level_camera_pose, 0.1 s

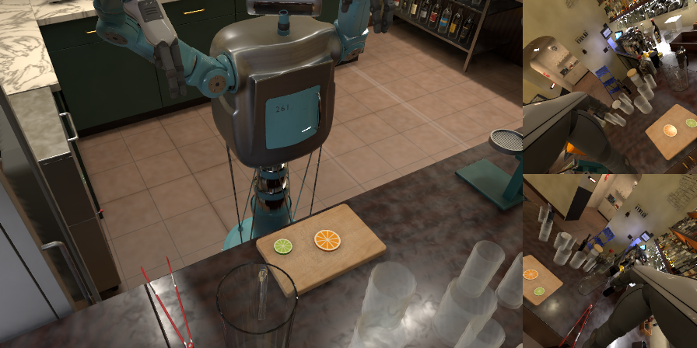R -175 403 720, 0 100 0, 47 0 -88, 96, tips 15 -12 123, 21 106 124, 4 106 125. L 210 357 884, 0 100 0, -47 0 88, 96, tips 15 12 123, 21 -106 124, 4 -106 125. Camera 926, 0 67 74, 100 0 0
R456601430500600500547500412096t500500500i500500500m500500500 L553589471500600500453500588096t500500500i500500500m500500500

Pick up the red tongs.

R456595431 L552583471
